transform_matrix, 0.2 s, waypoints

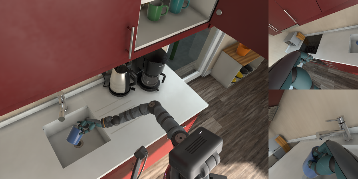R 607 -252 297, 51 78 -35, 86 -50 14, 0, tips 19 43 123, 19 66 129, 5 51 119, -12 47 115, -36 121 88. L 370 184 828, 0 0 -100, -100 0 0, 96, tips 15 12 123, 21 -106 124, 4 -106 125, -13 -107 122, -28 -104 102. Camera 319 309 1484, 2 -63 -78, -98 -16 10
right matrix: 0.069 0.855 0.514 0.607 0.370 -0.500 0.783 -0.252 0.926 0.136 -0.351 0.297; gripper: 0.000; thumb: 0.019 0.043 0.123; index: 0.019 0.066 0.129; middle: 0.005 0.051 0.119; ring: -0.012 0.047 0.115; little: -0.036 0.121 0.088
left matrix: 0.001 -1.000 0.000 0.370 -1.000 -0.001 -0.001 0.184 0.001 0.000 -1.000 0.828; gripper: 0.096; thumb: 0.015 0.012 0.123; index: 0.021 -0.106 0.124; middle: 0.004 -0.106 0.125; ring: -0.013 -0.107 0.122; little: -0.028 -0.104 0.102

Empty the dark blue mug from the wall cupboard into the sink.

right matrix: 0.077 0.824 0.561 0.608 0.158 -0.566 0.809 -0.253 0.984 0.026 -0.174 0.310; thumb: 0.011 0.065 0.112; index: 0.021 0.056 0.127; middle: 0.005 0.048 0.118; ring: -0.010 0.037 0.108; little: -0.037 0.121 0.089
left matrix: 0.001 -1.000 0.001 0.370 -1.000 -0.001 -0.002 0.184 0.002 -0.001 -1.000 0.828
